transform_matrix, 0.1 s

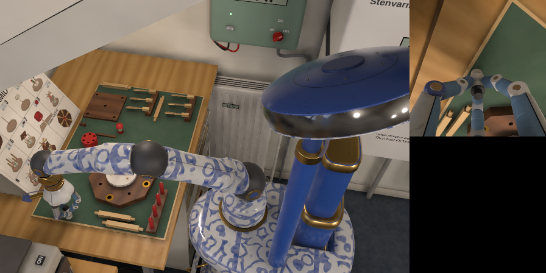R 617 115 855, 0 0 -100, 1 -100 0, 11, tips 0 -15 145, 12 7 146, -10 6 146. Base. Camera 52 721 2062, 12 -63 -77, -98 -19 0
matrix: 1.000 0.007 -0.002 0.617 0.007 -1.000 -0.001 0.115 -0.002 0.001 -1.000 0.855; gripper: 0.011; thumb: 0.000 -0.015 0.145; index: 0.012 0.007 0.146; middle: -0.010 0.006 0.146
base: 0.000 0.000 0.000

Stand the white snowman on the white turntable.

matrix: 0.996 0.085 -0.011 0.611 0.085 -0.996 -0.003 0.104 -0.011 0.002 -1.000 0.885; gripper: 0.000; thumb: 0.000 -0.006 0.142; index: 0.000 -0.001 0.139; middle: 0.001 -0.001 0.139
